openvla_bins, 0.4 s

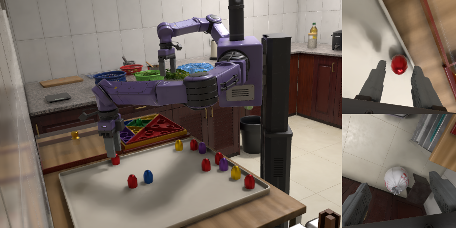R -15 -222 1674, 8 95 31, -51 30 -81, 94. L -200 128 1106, 8 95 31, 20 -32 93, 42. Base. Camera 502, -8 -95 -31

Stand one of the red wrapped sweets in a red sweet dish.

128 128 128 128 128 128 255 129 138 131 128 130 128 114 128 128 128
